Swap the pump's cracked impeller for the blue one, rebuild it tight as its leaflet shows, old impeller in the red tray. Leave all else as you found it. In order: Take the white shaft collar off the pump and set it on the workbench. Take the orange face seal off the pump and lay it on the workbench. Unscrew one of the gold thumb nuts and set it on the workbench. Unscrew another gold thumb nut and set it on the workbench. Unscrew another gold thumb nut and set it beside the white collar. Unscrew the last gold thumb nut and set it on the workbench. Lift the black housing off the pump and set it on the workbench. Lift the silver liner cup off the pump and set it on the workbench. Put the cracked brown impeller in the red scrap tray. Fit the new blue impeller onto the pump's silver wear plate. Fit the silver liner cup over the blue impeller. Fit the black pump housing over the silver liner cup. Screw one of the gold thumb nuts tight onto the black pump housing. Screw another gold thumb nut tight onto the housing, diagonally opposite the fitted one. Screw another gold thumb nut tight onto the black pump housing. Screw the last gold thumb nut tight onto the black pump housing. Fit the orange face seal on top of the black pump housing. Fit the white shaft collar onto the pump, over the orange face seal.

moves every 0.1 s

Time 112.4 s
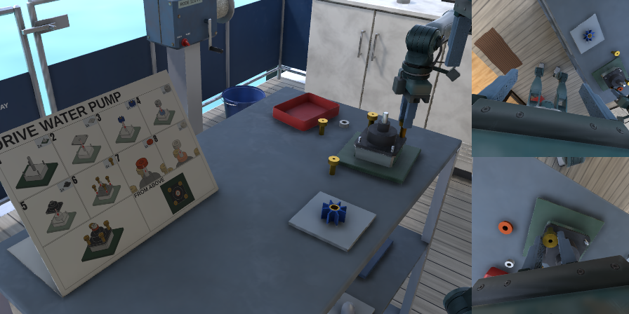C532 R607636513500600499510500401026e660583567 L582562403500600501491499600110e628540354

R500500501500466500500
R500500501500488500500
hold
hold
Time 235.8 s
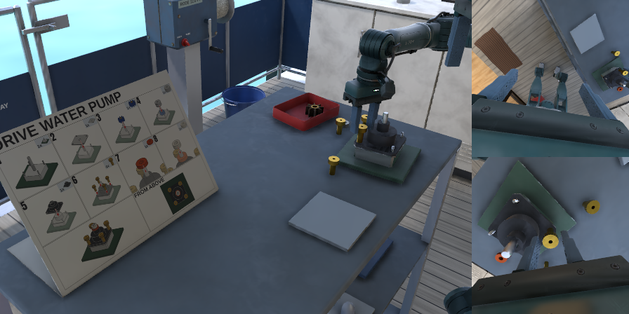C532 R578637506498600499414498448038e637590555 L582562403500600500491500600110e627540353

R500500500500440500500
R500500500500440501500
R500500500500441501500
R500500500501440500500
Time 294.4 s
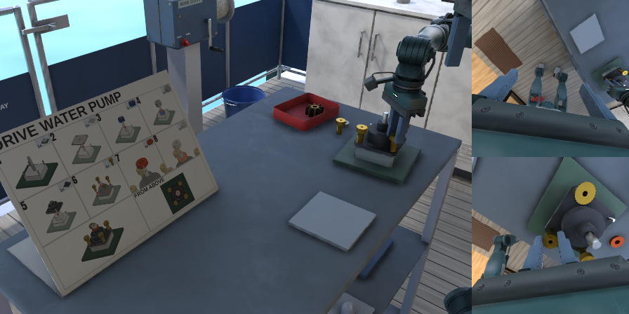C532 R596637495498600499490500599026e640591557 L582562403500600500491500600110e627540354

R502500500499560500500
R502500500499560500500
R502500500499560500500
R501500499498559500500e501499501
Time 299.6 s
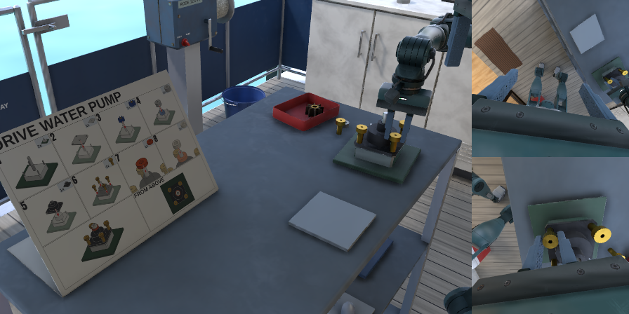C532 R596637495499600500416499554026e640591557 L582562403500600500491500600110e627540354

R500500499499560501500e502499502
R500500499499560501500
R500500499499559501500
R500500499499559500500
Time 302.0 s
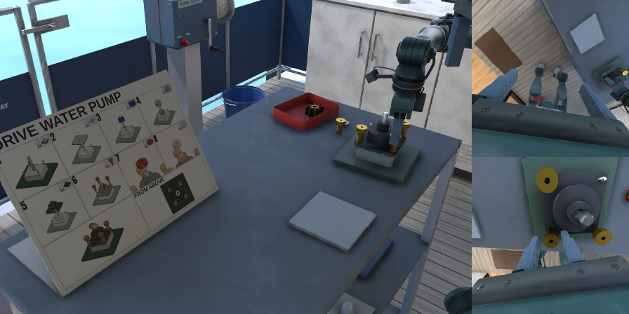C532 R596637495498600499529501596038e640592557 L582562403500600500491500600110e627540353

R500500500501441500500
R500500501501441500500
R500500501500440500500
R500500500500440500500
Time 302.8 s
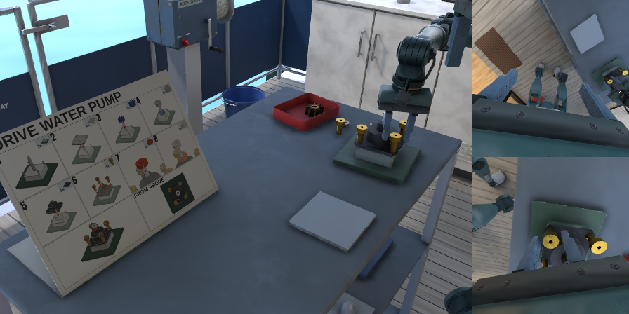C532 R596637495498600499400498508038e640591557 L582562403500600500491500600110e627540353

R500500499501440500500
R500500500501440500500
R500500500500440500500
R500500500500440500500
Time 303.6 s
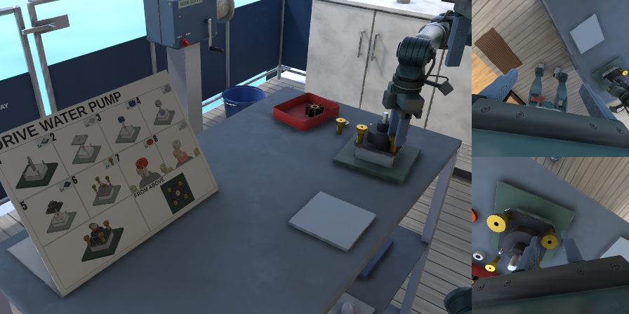C532 R596637495498600499514499401038e640590557 L582562403500600500491500600110e627540353

R500500500501445500478
R500500500500465500500
hold
R500500499500498500500
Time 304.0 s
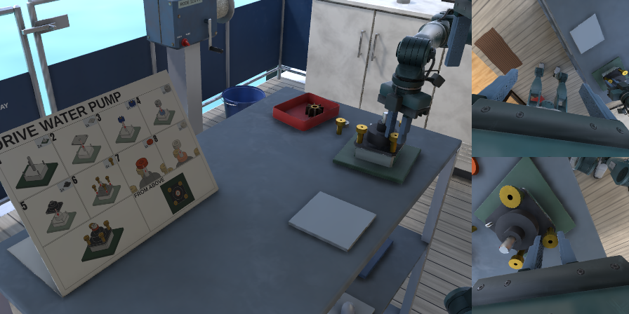C532 R596637495498600499554500416026e640589557 L582562403500600500491500600110e627540353

R500500499500504500500
R500500499500525500500
R500500499499548500500
R500500499499558500500
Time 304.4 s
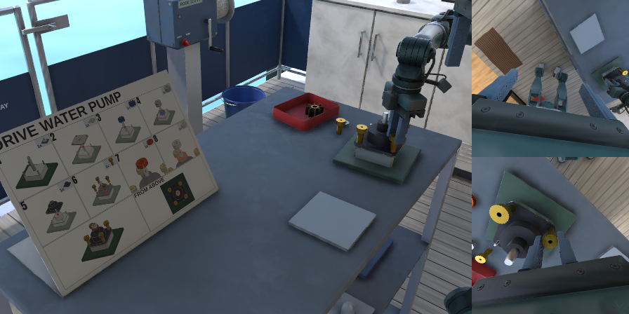C532 R596637495498600499509500400026e640589557 L582562403500600500491500600110e627540353

R500500499499559500500
R500500499499560500500
R500500499498560501500e501498501
R500500499498560501500
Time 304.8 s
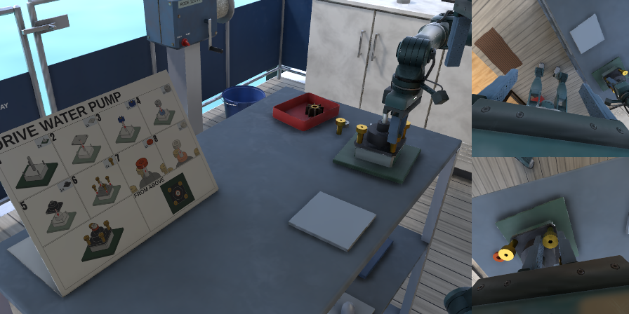C532 R596637495498600500428499430026e640590557 L582562403500600500491500600110e627540353

R500500499498560501500
R500500499498560501500
R500500499499559501500
R500500499499560501500
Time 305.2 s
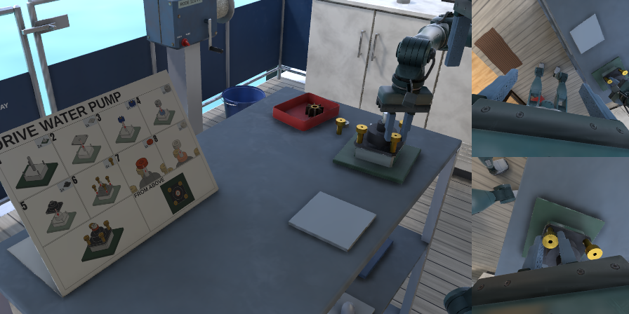C532 R596637495498600500401499513026e640591557 L582562403500600500491500600110e627540354

R500500499499560501500
R500500499499559501500
R500500499499560501500e501499501
R500500499499560501500
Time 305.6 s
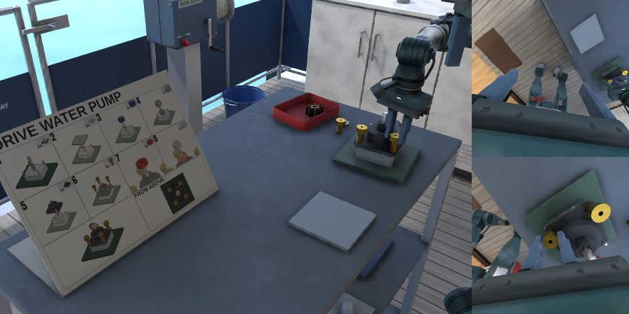C532 R596637495498600500448499585026e640591557 L582562403500600500491500600110e627540354

R500501499499559501500
R500501499499560500500
R500501499498560500500
R500501499498559500500
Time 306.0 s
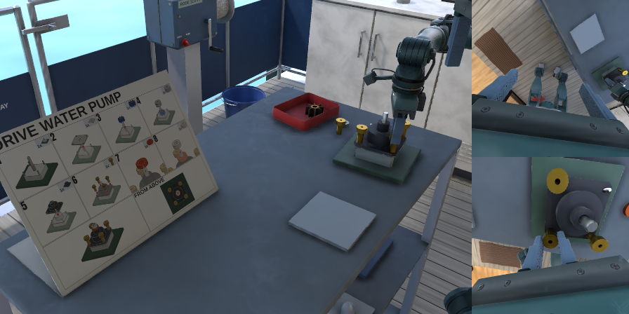C532 R596638495498600500534501594026e640592557 L582562403500600500491500600110e627540354

R500501499499559500500
R500500499499560500500
R500500499498560500500e501500500
R500501499498559501500
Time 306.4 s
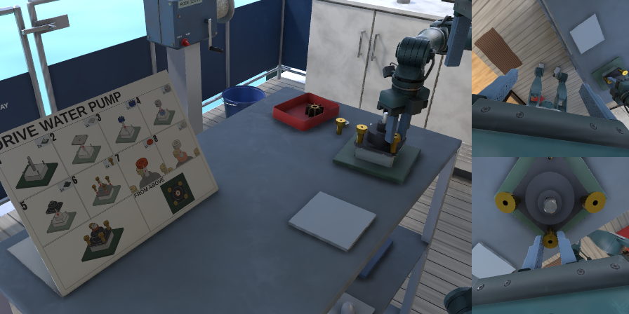C532 R596638495499600499595501532026e640593556 L582561403500600500491500600110e627540354

R500501499499556501500
R500500499499535501500
R500500499499513501500
hold
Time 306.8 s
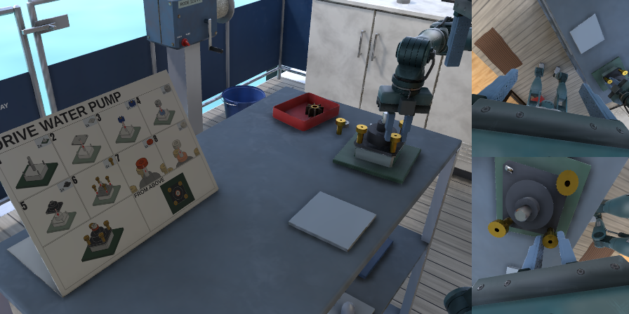C532 R596638495498600499599501490026e640594556 L582562403500600500491500600110e627540353

hold
R500500499500474500512
R500500499500449500500
R500500499500440501500
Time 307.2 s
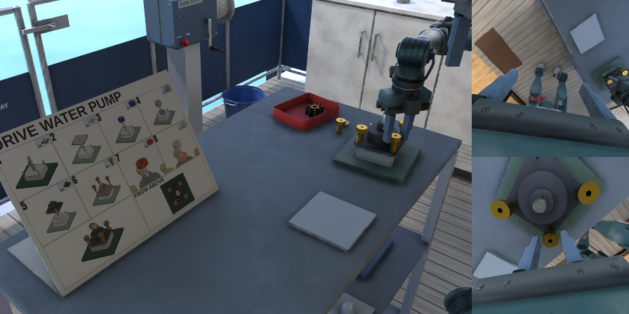C532 R596638495499600499593502537038e640594556 L582562403500600501491499600110e627540353

R500500501500440501500e501496501
R500500501501441500500
R500500500501440500500
R500501500501440500500
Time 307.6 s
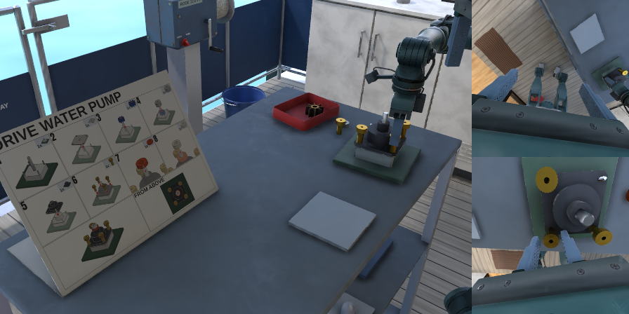C532 R596638495498600499529501596038e640593556 L582562403500600500491500600110e627540353

R500500500501440501500
R500500500500441500500e501495502
R500500500500441500500
R500500501501440500500
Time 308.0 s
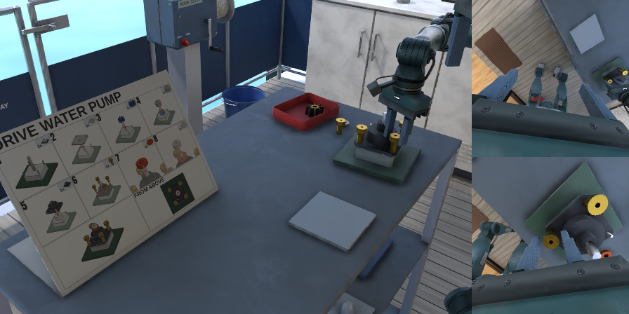C532 R596638495498600499444500583038e640591557 L582562403500600500491500600110e627540353

R500500500501440500500
R500500500501440500500
R500500500500441500500
R500500500500441500500
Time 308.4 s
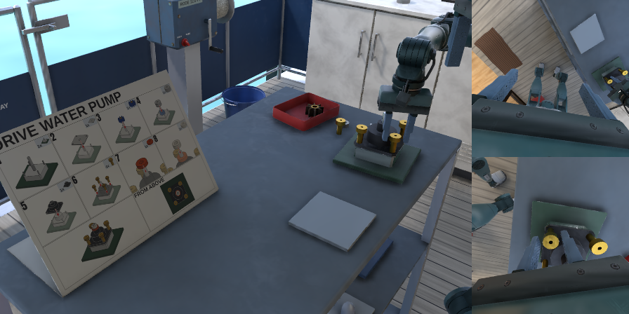C532 R596638495498600499400498508038e640591557 L582562403500600500491500600110e627540353

R500500500501440500500
R500500500501440500500
R500500500500440500500e500495501
R500500500500440500500
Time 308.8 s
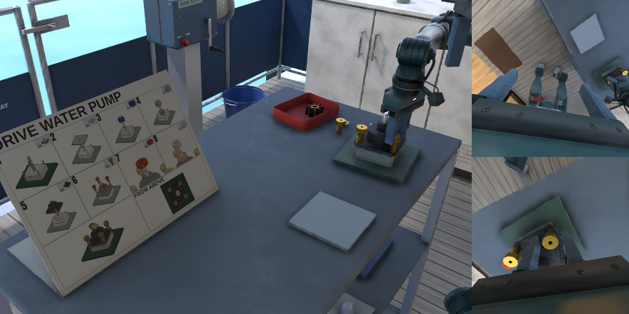C532 R596638495498600499432498427038e640590557 L582562403500600501491499600110e627540353

R500500500501440501500
R500500500501441500500
R500500500501441500500
R500500500501440500500
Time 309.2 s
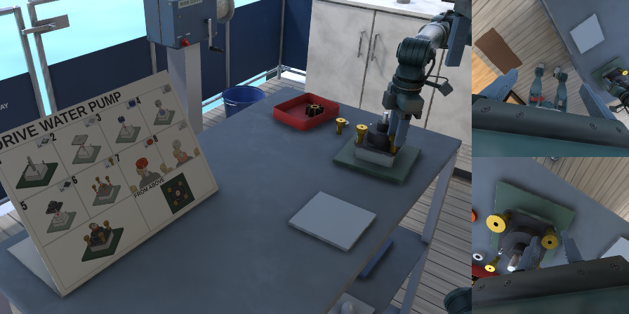C532 R596638495498600499515499401038e640589557 L582562403500600501491499600110e627540354

R500500500501444500478
R500500500500465500500
hold
hold
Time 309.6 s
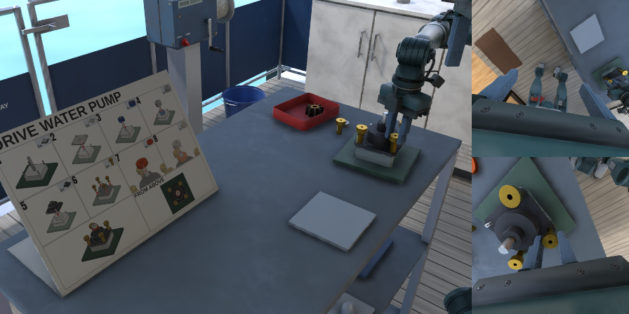C532 R596638495498600499554500416026e640589557 L582562403500600500491500600110e627540354

R500500499500504500500
R500500499500522500500
R500500499500543500500e500498501
R501500499499553500500
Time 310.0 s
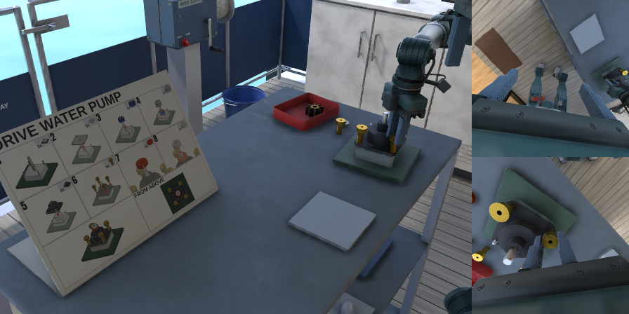C532 R596638495498600499515500401026e640589557 L582561403500600500491500600110e627540354

R501500499499554500500
R500500499499554500500
R500500499498554500500
R500500499498554500500
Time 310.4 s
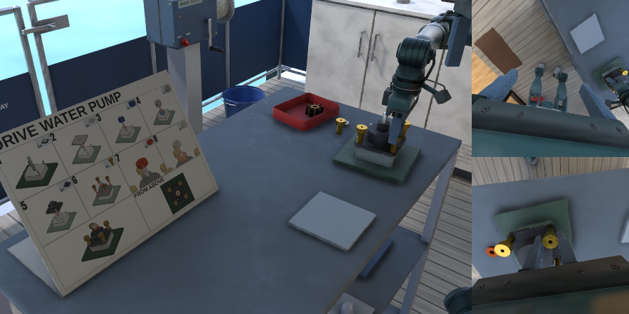C532 R596638495498600500439499421026e640590557 L582562403500600500491500600110e627540353

R500500499498554500500
R500500499498554500500
R500500499499554501500
R500500499499554501500e501499501
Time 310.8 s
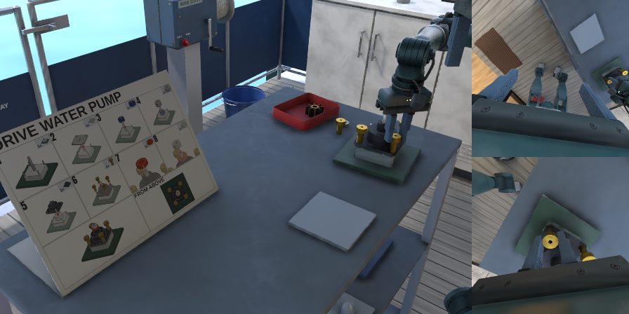C532 R596638495499600500400499490026e640591557 L582562403500600500491500600110e627540353

R500500499499554501500
R500500499499553501500
R500500499499553501500
R500500499499554501500
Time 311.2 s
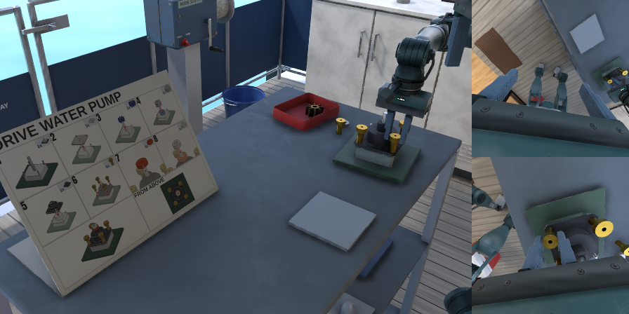C532 R596638495499600500424499565026e640591557 L582562403500600500491500600110e627540353

R500500499499553501500
R500500499499553501500
R500500499499553501500
R500500499499545500500e500499500
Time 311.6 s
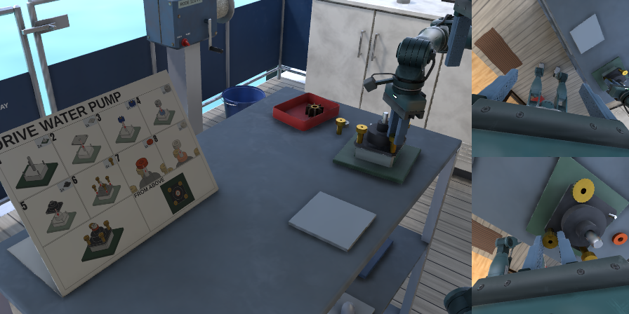C532 R596638495498600500492500600026e640592557 L582562403500600500491500600110e627540353

R500500499499537500500
R500500499499534500500
R500500499499533500500
R500500499499533500500
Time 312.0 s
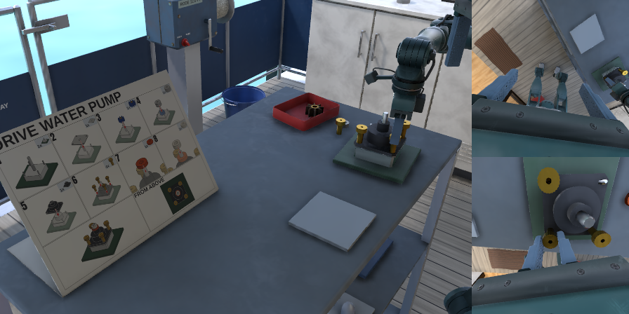C532 R596638495498600500542501591026e640592556 L582562403500600500491500600110e627540353

R500500499499533500500
R500500499498533500500
R500500499498532501500
R500500499499525501500
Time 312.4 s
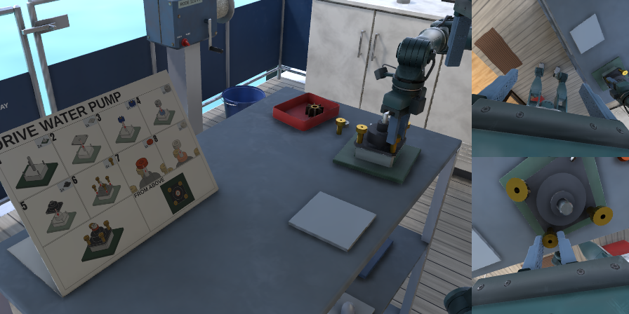C532 R596638495498600499578502562026e640593557 L582562403500600500491500600110e627540353

R500500500500491500500
hold
hold
hold
hold
